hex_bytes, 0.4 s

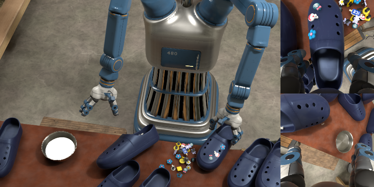R -174 1424 1136, -25 86 -45, -89 -38 -25, 115, tips 0 -71 116, 15 71 118, -15 71 117. L 347 1530 1100, -19 94 -28, -78 3 63, 90, tips 0 57 116, 15 -57 118, -16 -55 118. Camera 1613, 0 76 65, 100 1 0

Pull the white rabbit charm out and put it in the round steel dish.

8005EA77673EA0D1FF0008008008008008008008008008007FE7EB4F680080080018B800800800800800800800800800
